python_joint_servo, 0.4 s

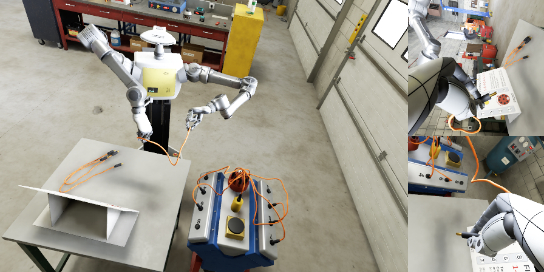R joints 136 50 -131 111 101 -35 47, 659 -128 344, -7 -21 -98, 89 43 -16, 0, tips 17 39 133, 18 59 135, 7 49 68, -12 47 60. L joints 61 79 -60 115 -38 26 75, 577 131 343, 63 -43 -64, 32 90 -29, 0, tips 17 -41 133, 18 -61 134, 7 -48 68, -11 -46 61. Torso joints 770. Base. Camera 1560 -135 1200, -70 26 -66, 22 97 14
right.servo_j([2.369, 0.864, -2.294, 1.933, 1.765, -0.617, 0.814])
right.gripper.move(0.000)
right.move_thumb(0.017, 0.039, 0.133)
right.move_index(0.018, 0.059, 0.135)
right.move_middle(0.007, 0.049, 0.068)
right.move_ring(-0.012, 0.047, 0.060)
left.servo_j([1.060, 1.377, -1.051, 1.999, -0.663, 0.457, 1.304])
left.gripper.move(0.000)
left.move_thumb(0.017, -0.041, 0.133)
left.move_index(0.018, -0.061, 0.134)
left.move_middle(0.007, -0.048, 0.068)
left.move_ring(-0.011, -0.046, 0.061)
torso.move(0.770)
base.move(0.000, 0.000, 0.000)

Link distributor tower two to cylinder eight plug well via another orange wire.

right.servo_j([2.368, 0.867, -2.294, 1.933, 1.767, -0.619, 0.810])
right.move_thumb(0.021, 0.073, 0.117)
right.move_index(0.025, 0.025, 0.116)
right.move_middle(0.007, 0.048, 0.068)
right.move_ring(-0.011, 0.046, 0.060)
left.servo_j([1.064, 1.374, -1.053, 1.997, -0.664, 0.456, 1.306])
left.move_thumb(0.016, -0.069, 0.120)
left.move_index(0.023, -0.033, 0.120)
left.move_middle(0.007, -0.048, 0.069)
